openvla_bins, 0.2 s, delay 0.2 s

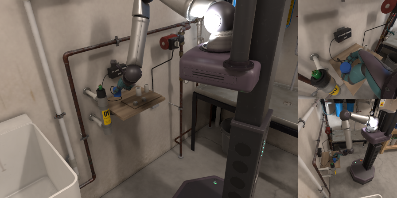R -166 -49 1218, -57 62 55, 29 -47 83, 34, tips 15 22 124, 24 71 125, 6 71 125, -10 41 57, -22 41 52. Base. Camera 663, -6 -88 -47

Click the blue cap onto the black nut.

117 115 107 128 128 128 51 128 128 128 128 128 128 128 128 128 128 129 128 128 129 127 128 128 128
